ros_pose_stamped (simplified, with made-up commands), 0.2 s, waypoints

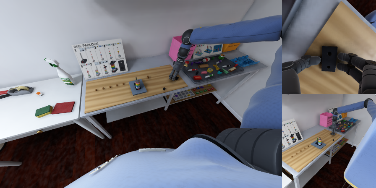R 728 -479 14, 0 1 -100, -63 78 1, 45, tips 0 -35 159, 15 33 160, -15 33 160. Base. Camera 129 -24 637, 60 -12 -79, -21 -98 0
pose: {position: {x: 0.7279, y: -0.4786, z: 0.0142}, orientation: {x: 0.332, y: -0.943, z: -0.004, w: 0.000}}
gripper: {position: 0.0450}
thumb: {thumb_x: 0.0000, thumb_y: -0.0345, thumb_z: 0.1587}
index: {index_x: 0.0152, index_y: 0.0327, index_z: 0.1602}
middle: {middle_x: -0.0152, middle_y: 0.0332, middle_z: 0.1601}
base: {forward: 0.0000, left: 0.0000, turn_left: 0.000}

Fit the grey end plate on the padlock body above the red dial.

pose: {position: {x: 0.7276, y: -0.4780, z: 0.0149}, orientation: {x: 0.336, y: -0.942, z: -0.004, w: 0.001}}
gripper: {position: 0.0453}
index: {index_x: 0.0152, index_y: 0.0332, index_z: 0.1601}
middle: {middle_x: -0.0152, middle_y: 0.0333, middle_z: 0.1600}
